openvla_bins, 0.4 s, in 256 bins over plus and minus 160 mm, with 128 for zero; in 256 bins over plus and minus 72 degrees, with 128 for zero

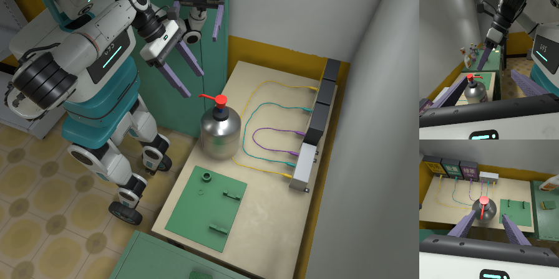R -51 -166 851, 53 63 57, -40 78 -48, 80. L -52 -330 915, -17 95 -25, -98 -14 13, 128. Base. Camera 927, -3 -55 -83

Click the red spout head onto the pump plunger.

119 127 127 128 128 128 158 128 128 128 128 128 128 255 128 128 128
